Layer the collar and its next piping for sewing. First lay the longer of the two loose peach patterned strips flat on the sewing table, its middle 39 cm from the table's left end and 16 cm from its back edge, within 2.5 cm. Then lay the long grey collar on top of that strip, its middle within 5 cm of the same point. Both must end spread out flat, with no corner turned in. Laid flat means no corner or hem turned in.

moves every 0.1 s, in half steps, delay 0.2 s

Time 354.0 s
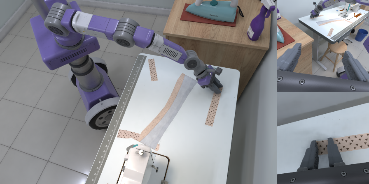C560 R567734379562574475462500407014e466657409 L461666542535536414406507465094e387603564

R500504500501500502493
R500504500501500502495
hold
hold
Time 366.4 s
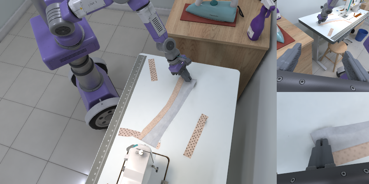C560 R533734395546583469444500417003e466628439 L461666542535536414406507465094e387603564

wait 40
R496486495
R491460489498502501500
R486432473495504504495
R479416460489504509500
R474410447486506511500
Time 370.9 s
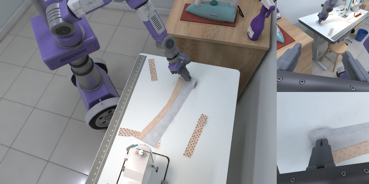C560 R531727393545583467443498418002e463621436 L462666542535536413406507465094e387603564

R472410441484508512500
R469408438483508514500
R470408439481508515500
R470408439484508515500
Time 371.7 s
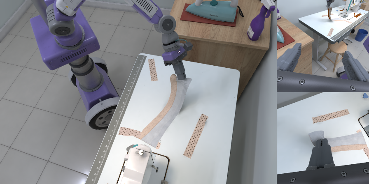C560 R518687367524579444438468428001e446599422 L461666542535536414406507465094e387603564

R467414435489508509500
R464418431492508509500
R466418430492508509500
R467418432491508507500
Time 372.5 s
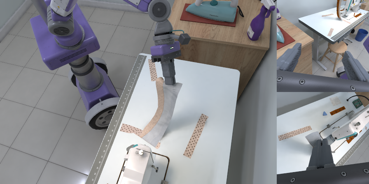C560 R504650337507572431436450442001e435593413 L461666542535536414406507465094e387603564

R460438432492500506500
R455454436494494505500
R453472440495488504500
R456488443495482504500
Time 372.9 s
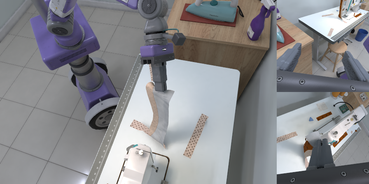C560 R495637323503569428439444444001e432592409 L462666542535536414406507465094e387603564

R464498447495478504500
R482502448497476502500
R502502448497474502500
R522500453494474502500
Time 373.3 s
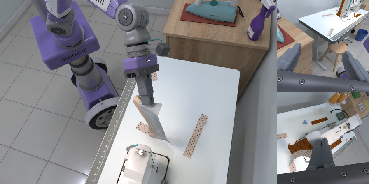C560 R487635311513567427449441437001e425590405 L461666542535536414406507465094e387603564

R535500460494476502500
R541500465495478504500
R545500467495478504500e516534462
R547502469496478501500e512538457
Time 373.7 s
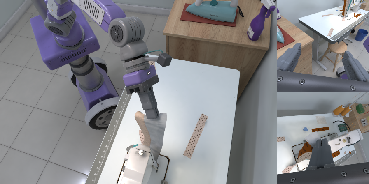C560 R494635301525565428463438431001e429596399 L461666542535536414406507465094e387603564

R543500467496480501500e512542457
R542502472496480501500e515546458
R540502479498484501500e516548462
R535512503506492498500e514536476
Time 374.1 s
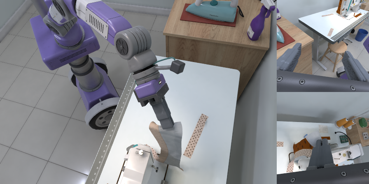C560 R503635295535563431474435428001e432605390 L462666542535536414406507465094e387603564

R531518527515498493500e508518491
R530532545524504492500e508512497
R532544554530508489500e508512494
R533554553533510490500e507516492
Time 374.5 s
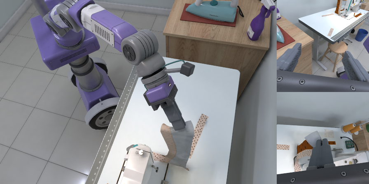C560 R510640299539569439474444421001e434611387 L461666542535536414406507465094e387603564

R534560550531510488500e507518489
R535562551527512489500e504514492
R535564554525512490500e504512492
R536556556526514488500e502510493
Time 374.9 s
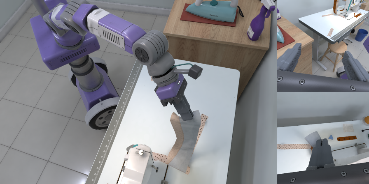C560 R519654312541578453462468413001e436614385 L461666542535536414406507465094e387603564

R532546551527516486500e501512492
R525534542523514490500e502514493
R516524531515510493500
R508512517509504495500
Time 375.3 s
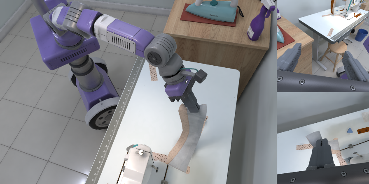C560 R525662321543582462452485414001e436616383 L462666542535536414406507465094e387602564

hold
hold
hold
hold
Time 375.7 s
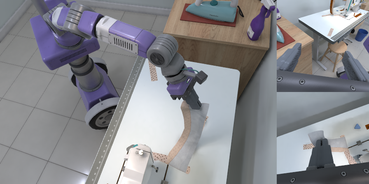C560 R526664323544583465450490414001e436617383 L461666542535536414406507465094e387603564

hold
R501504502
R507518512
R515534529502500499500
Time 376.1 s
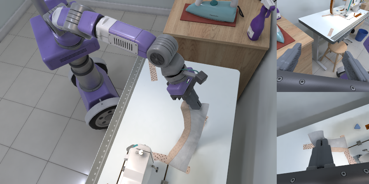C560 R526664323544583465450490414001e436617383 L461666542535536414406507465094e387602564

R524550544
R529564553503502498500
R533572558503502498500
R534572560503502498500
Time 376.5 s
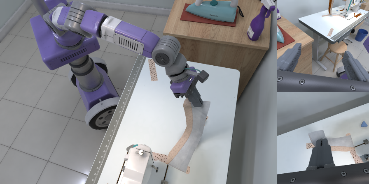C560 R531677333544583466449492414001e438616385 L462666542535536414406507465094e387602564

R535572559503500498500
R536574556505500496500
R537574555505500496500
R539574553505500496500
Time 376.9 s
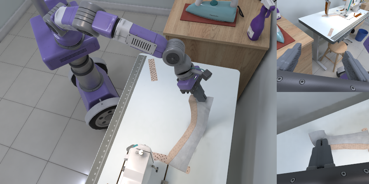C560 R538691344546583467449495414001e444620388 L462666542535536414406507465094e387602564

R539572553506500498500
R537572550
R534570547503500498500
R532568544
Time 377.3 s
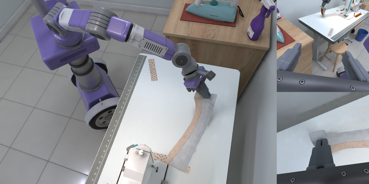C560 R547709357547583471448499414001e452630392 L462666542535536414406507465094e387602564

R529566538
R527562535
R522558528
R517552522
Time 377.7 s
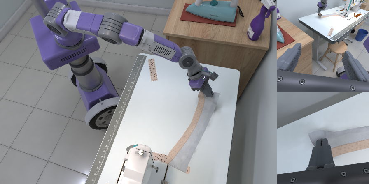C560 R554723365548583471448500414001e458641397 L462666542535536414406507465094e387602564

R514546517
R511542514
R506534511
R503526508
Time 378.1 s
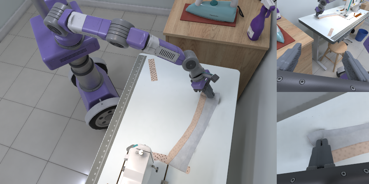C560 R556733369548583471448500414001e462651400 L462666542535536414406507465094e387602564

R502514503
hold
hold
R498506501500500500523
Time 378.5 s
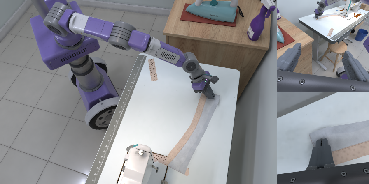C560 R557734369548583471448500414001e462654401 L461666542535536414406507465094e387602564

hold
R498506501501500502500
hold
hold
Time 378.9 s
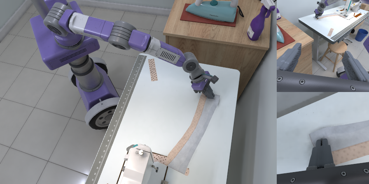C560 R557734370548583471448500414015e462654401 L461666542535536414406507465094e387603564

hold
R500506503
R506504511
R510500520
R510482520
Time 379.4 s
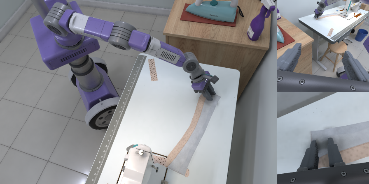C560 R557734370548583471448500414024e463654402 L461666542535536414406507465094e387603564

R501458512500500500536
R486438511
R465430514499498498500
R445426520499496498500e470372503
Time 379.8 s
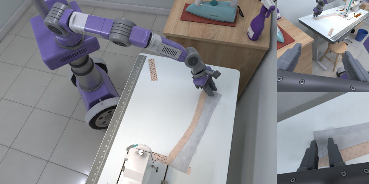C560 R557727374548583471448500414025e462646402 L462666542535536414406507465094e387603564

R429426523499496498500
R423428525
R422430523500498500500
R424432523500496500500
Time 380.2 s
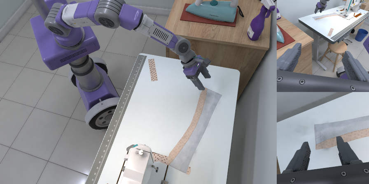C560 R543711379550582471450500413060e454619405 L461666542535536413406507465094e387603564

R429434523499496498500
R442446520
R460464514500498500500
R481484505
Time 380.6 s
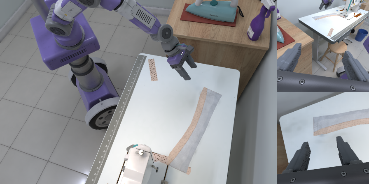C560 R528697383552581472452500412060e442601409 L461666542535536413406507465094e387603564

hold
R500500503
hold
hold
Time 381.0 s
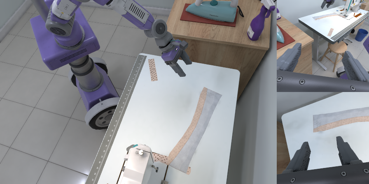C560 R526695384552581472453500412060e439598409 L462666542535536414406507465094e386603564

hold
hold
hold
hold
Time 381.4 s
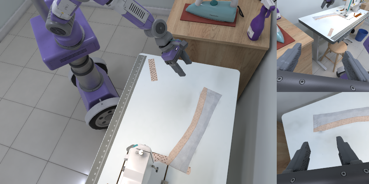C560 R526695384552581472453500412060e439598409 L462666542535536414406507465094e386603564

hold
hold
hold
hold
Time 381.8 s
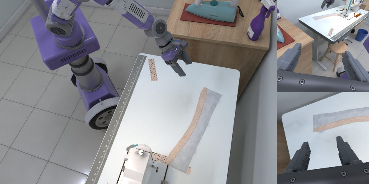C560 R526695384552581472453500412060e439598409 L462666542535536414406507465094e386603564

done
